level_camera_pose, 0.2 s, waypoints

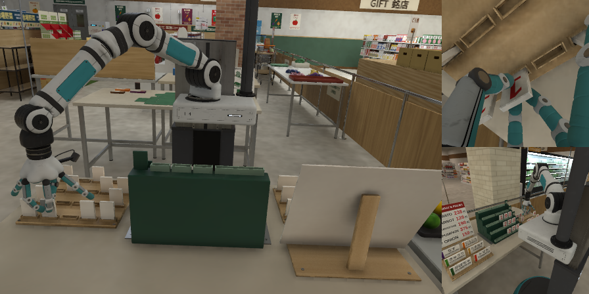R -471 486 812, 0 100 0, 0 0 -100, 18, tips 0 -17 146, 110 -36 132, 10 14 147, -10 14 147, -112 -36 129. Base. Camera 531, 1 34 94, 100 -4 0
R382622453500600500500500400018t500500500i500500500m500500500r500500500l500500500 B500500500

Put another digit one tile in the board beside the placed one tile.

R382622453500600500500500400011t500504501i503499497m498495500r503497500
